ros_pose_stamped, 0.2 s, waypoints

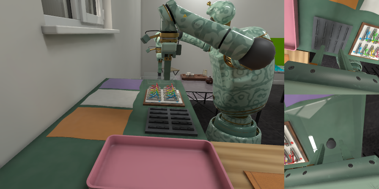R 529 -49 102, 0 -1 -100, 14 -99 1, 41. L 462 467 195, 0 -1 -100, 9 -100 1, 39. Base. Camera 441 1092 346, 17 -92 -35, -98 -18 1
right_pose: {position: {x: 0.5288, y: -0.0491, z: 0.1023}, orientation: {x: 0.997, y: 0.072, z: -0.001, w: 0.005}}
right_gripper: {position: 0.0413}
left_pose: {position: {x: 0.4617, y: 0.4671, z: 0.1954}, orientation: {x: 0.999, y: 0.045, z: -0.002, w: 0.005}}
left_gripper: {position: 0.0391}
base: {forward: 0.0000, left: 0.0000, turn_left: 0.000}

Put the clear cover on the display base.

right_pose: {position: {x: 0.5284, y: -0.0487, z: 0.0877}, orientation: {x: 0.997, y: 0.072, z: -0.001, w: 0.005}}
left_pose: {position: {x: 0.4616, y: 0.4672, z: 0.1955}, orientation: {x: 0.999, y: 0.045, z: -0.002, w: 0.005}}
base: {forward: 0.0001, left: -0.0001, turn_left: 0.000}
